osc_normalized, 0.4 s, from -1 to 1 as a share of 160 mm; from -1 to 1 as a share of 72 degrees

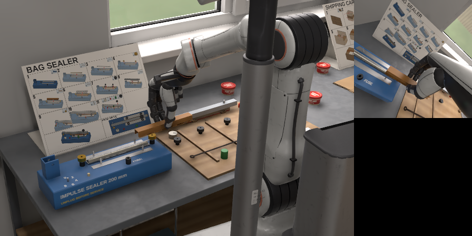R 554 54 139, 0 -1 -100, 99 13 0, 19, tips 21 45 176, 34 85 178, 9 86 178, -14 60 80, -31 60 72. Base. Camera -729 631 887, 80 -39 -47, -43 -90 1

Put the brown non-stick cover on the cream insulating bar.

[-0.038, 0.588, -0.013, 0.000, 0.000, 0.000, 0.94, 0.000, 0.000, 0.000, 0.000, 0.000, 0.000, 0.000, 0.000, 0.000, 0.000, 0.000, 0.000, 0.000, 0.000, 0.000, 0.000, 0.000, 0.000]
